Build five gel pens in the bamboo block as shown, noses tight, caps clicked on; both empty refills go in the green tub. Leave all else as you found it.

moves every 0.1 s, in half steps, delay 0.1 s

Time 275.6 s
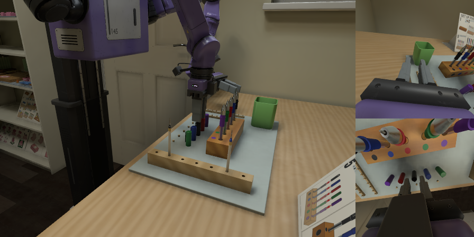C522 R519566419500600500457500410027e476442399 L563555472573520434433500426024e536463526

R503534500
R501546498
R503544500
R500530500
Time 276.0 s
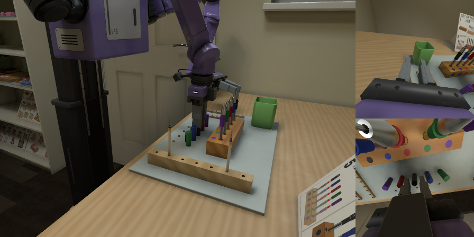C522 R519572419500600500457500410027e478445400 L563555472573521435433500426024e536463525

hold
hold
R497500500500500500473
hold
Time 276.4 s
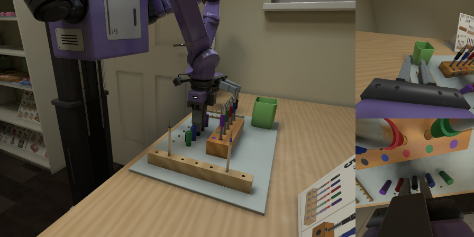C522 R519574419500600500457500410027e480448401 L563555472573520434433500426024e536463525

hold
hold
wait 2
R500480500
R500456500
